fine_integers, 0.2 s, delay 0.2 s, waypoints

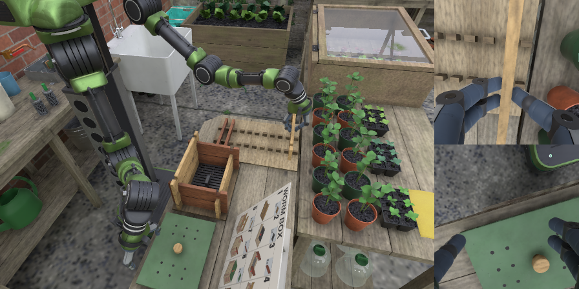R 359 -570 88, -9 9 -99, 19 98 7, 99, tips 0 -59 145, 12 58 147, -12 58 147. L 767 36 127, -5 0 -100, 100 0 -5, 7, tips 0 12 145, 12 -11 147, -12 -12 146. Base. Camera 697 -822 864, -21 67 -71, 97 26 -4
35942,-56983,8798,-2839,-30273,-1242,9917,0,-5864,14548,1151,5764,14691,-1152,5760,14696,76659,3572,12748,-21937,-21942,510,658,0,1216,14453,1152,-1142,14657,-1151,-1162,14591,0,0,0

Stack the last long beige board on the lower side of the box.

35936,-57000,8775,-2766,-30274,-1195,9920,0,-5890,14544,1151,5801,14686,-1152,5797,14690,69569,-2493,18191,-21827,-22013,683,0,0,-201,13828,1151,140,14153,-1151,-85,14117,-14,-30,-1
